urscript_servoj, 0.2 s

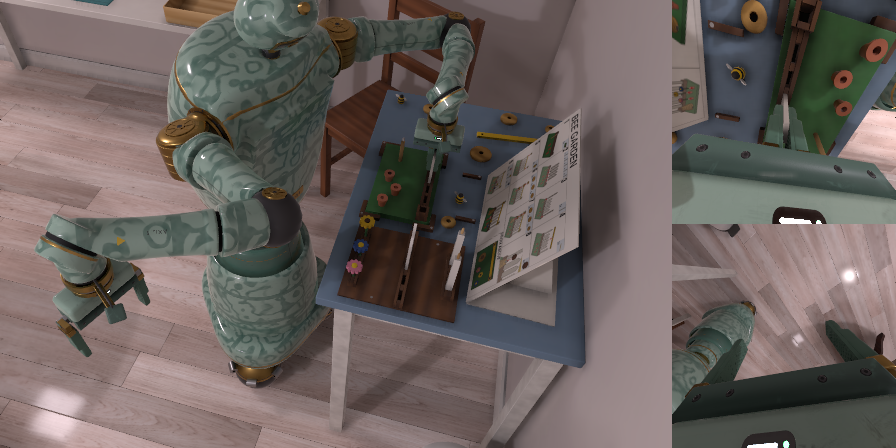R joints 115 10 70 113 27 126 9, 242 -565 227, 0 0 -100, 0 -100 0, 110. L joints 97 58 -85 128 125 -113 38, 410 233 84, 0 0 -100, -93 -36 0, 5. Torso joints 244. Base. Camera 799 -743 1038, -37 54 -76, 80 59 3
servoj([2.0012, 0.1777, 1.2239, 1.9647, 0.4700, 2.1984, 0.1538]) # right
rq_move(0) # right
servoj([1.6984, 1.0181, -1.4895, 2.2392, 2.1846, -1.9661, 0.6655]) # left
rq_move(243) # left
set_torso([0.244])
set_base([0.000, 0.000, 0.0000])

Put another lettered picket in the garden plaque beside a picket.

servoj([1.6947, 1.0183, -1.4890, 2.2359, 2.1818, -1.9639, 0.6607]) # left
rq_move(255) # left
